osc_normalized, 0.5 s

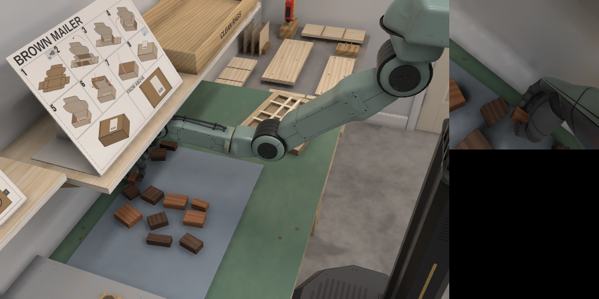R 844 96 38, 0 0 -100, 100 5 0, 36, tips 20 29 148, 31 83 150, 8 84 150, -14 49 80. Base. Camera 122 996 1050, 30 -71 -64, -93 -36 -3

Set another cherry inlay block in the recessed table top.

[0.000, 0.000, 0.000, 0.000, 0.000, 0.000, 0.62, -0.001, 0.042, 0.003, 0.000, -0.051, 0.002, 0.000, -0.051, -0.006, 0.000, 0.000, 0.000, 0.000, 0.000, 0.000]
